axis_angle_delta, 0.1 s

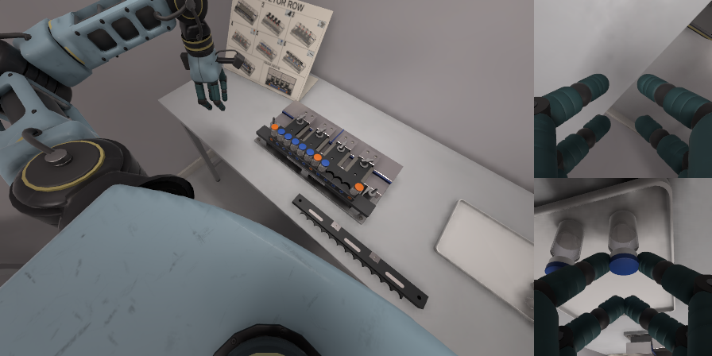R 382 -569 65, 21 42 -88, -89 46 0, 16, tips 19 -15 131, 19 17 131, -19 7 127, -19 -5 127. L 387 367 195, 0 0 -100, -89 -46 0, 20, tips 19 18 131, 19 -18 131, -19 -18 131, -19 18 131. Base. Camera 105 31 549, 38 23 -90, 52 -86 0

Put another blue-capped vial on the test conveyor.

right position: 0.0 0.0 0.0; gripper: 0.0; thumb: 0.0 1.4 -0.5; index: 0.0 -2.2 -1.0; middle: 0.0 -0.9 -0.4; ring: 0.0 1.0 -0.5
left position: 0.0 0.0 0.0; rotation: -0.92 -0.38 0.08 0.1; gripper: 2.0; index: 0.0 0.0 0.1; middle: 0.0 0.0 0.0; ring: 0.0 0.0 0.0
base: 0.0 0.0 0.0
